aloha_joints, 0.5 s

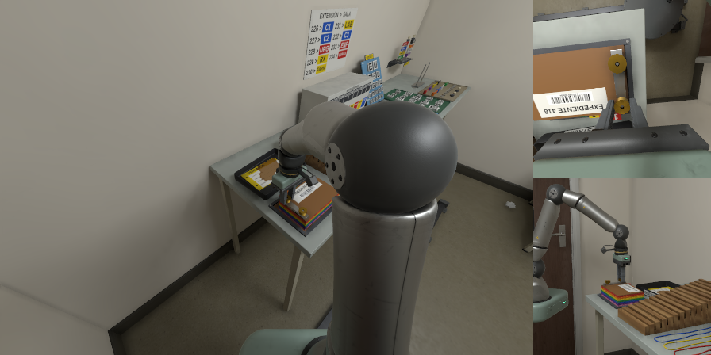R joints -24 15 -16 111 5 55 144, 478 79 78, 0 0 -100, -67 75 0, 26. Torso joints 370. Base. Head 0 42. Camera 16 150 588, 74 0 -67, 0 -100 0
[-0.415, 0.255, -0.274, 1.942, 0.087, 0.954, 2.511, 0.24, 0.370, 0.000, 0.000, 0.000, -0.001, 0.732]

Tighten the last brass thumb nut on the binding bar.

[-0.418, 0.254, -0.277, 1.941, 0.088, 0.956, 2.540, 0.38, 0.370, 0.000, 0.000, 0.000, -0.001, 0.732]
